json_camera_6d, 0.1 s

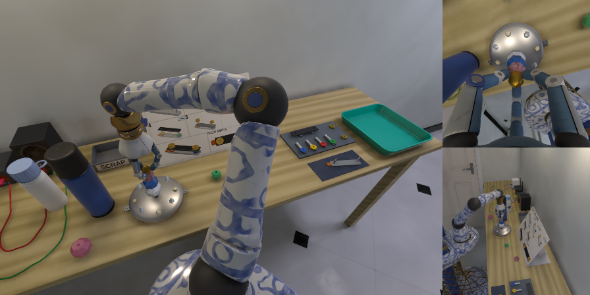R -236 67 671, 0 70 71, 87 36 -35, 25, tips 0 -21 147, 17 11 146, -18 11 147. Base. Camera 1563, 0 -71 -70
{"arm": {"position": [-0.236, 0.067, 0.671], "rotation": [0.497, -0.615, 0.612, 0.868, 0.356, -0.347], "gripper": 0.025, "thumb": [0.000, -0.021, 0.147], "index": [0.017, 0.011, 0.146], "middle": [-0.018, 0.011, 0.147]}, "base": [0.000, 0.000, 0.000]}

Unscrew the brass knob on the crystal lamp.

{"arm": {"position": [-0.236, 0.067, 0.671], "rotation": [0.791, -0.435, 0.430, 0.612, 0.562, -0.556], "gripper": 0.031, "thumb": [0.000, -0.024, 0.147], "index": [0.020, 0.013, 0.146], "middle": [-0.021, 0.013, 0.147]}, "base": [0.000, 0.000, 0.000]}
